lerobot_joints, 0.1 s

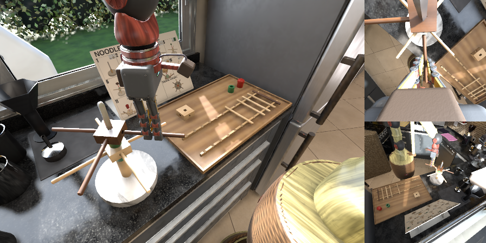R joints -36 -4 26 103 0 55 -12, 413 278 226, 0 0 -100, 75 -66 0, 9. Torso joints 258. Camera 115 404 536, 61 -43 -67, -58 -81 -1
{"j1.pos": -36.1, "j2.pos": -4.0, "j3.pos": 25.5, "j4.pos": 103.0, "j5.pos": -0.3, "j6.pos": 55.4, "j7.pos": -12.3, "grip.pos": 7, "t1.pos": 257.9}

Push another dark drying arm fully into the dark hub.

{"j1.pos": -36.1, "j2.pos": -3.7, "j3.pos": 25.4, "j4.pos": 102.6, "j5.pos": -0.2, "j6.pos": 55.5, "j7.pos": -12.3, "grip.pos": 0, "t1.pos": 257.9}
